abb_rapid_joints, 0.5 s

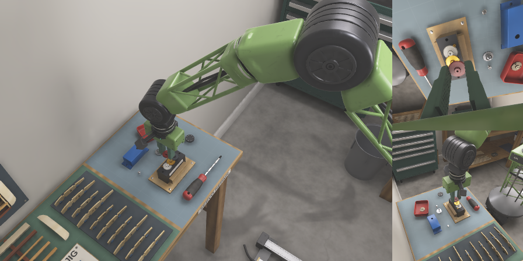R joints 1 43 92 0 45 -77, 925 -9 958, 0 0 -100, 97 -23 0, 24. Torso joints 641. Base. Camera 599 541 1886, 24 -57 -79, -93 -37 -1
MoveAbsJ [0.5,43.3,91.7,-0.4,44.8,-77.0], vmax, fine, tool0;
g_MoveTo 24.1;
Set_torso [641.0];
Set_base [0.0,0.0,0.0];

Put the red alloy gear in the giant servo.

MoveAbsJ [0.6,43.4,93.6,-0.5,43.1,-77.1], vmax, fine, tool0;
g_MoveTo 0.3;
Set_base [-0.1,0.1,0.0];
